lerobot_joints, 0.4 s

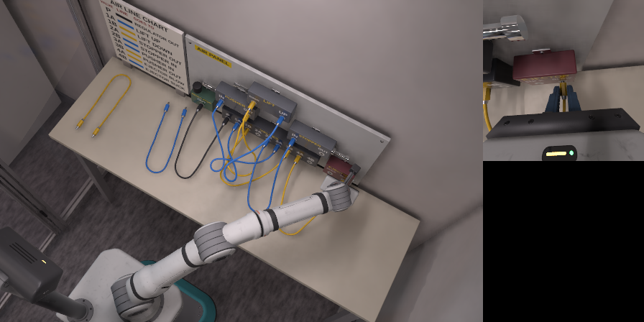R joints 37 39 58 24 59 -46, 701 -387 982, 55 2 -84, 2 -100 -1, 13. Torso joints 313. Base. Camera 12 -357 2536, 35 17 -92, 53 -85 4
{"j1.pos": 36.9, "j2.pos": 38.7, "j3.pos": 58.0, "j4.pos": 23.7, "j5.pos": 58.7, "j6.pos": -46.1, "grip.pos": 12, "t1.pos": 312.6, "forward.pos": 0.0, "left.pos": 0.0, "turn_left.pos": 0.0}

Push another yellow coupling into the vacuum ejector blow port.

{"j1.pos": 36.4, "j2.pos": 39.8, "j3.pos": 56.5, "j4.pos": 24.1, "j5.pos": 58.0, "j6.pos": -45.8, "grip.pos": 0, "t1.pos": 312.7, "forward.pos": 0.2, "left.pos": 0.0, "turn_left.pos": 0.0}
